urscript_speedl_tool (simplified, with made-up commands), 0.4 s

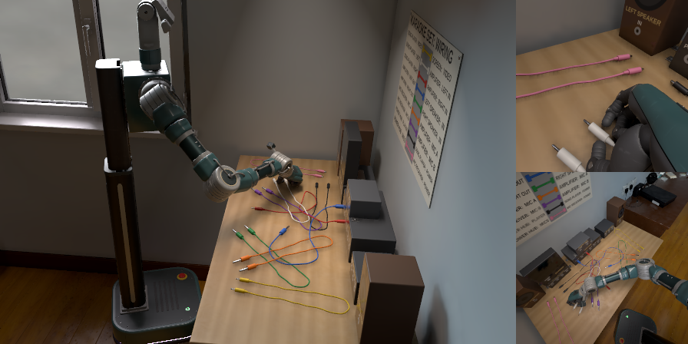R 139 984 1803, -25 86 44, 87 0 50, 10, tips 18 29 106, 18 65 108, 6 43 74, -10 40 66, -21 40 59. Base. Camera 1767, 1 46 89, 100 -2 0

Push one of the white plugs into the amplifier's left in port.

speedl(in_tool([-0.009, 0.000, 0.015, 0.00, 0.00, 0.00]), a=5)
rq_move(230)
set_thumb([0.000, 0.002, 0.000])
set_index([0.001, -0.005, -0.001])
set_middle([0.000, 0.000, 0.000])
set_ring([0.000, 0.000, 0.000])
set_little([0.000, 0.000, 0.000])
set_base([0.000, 0.000, 0.000])
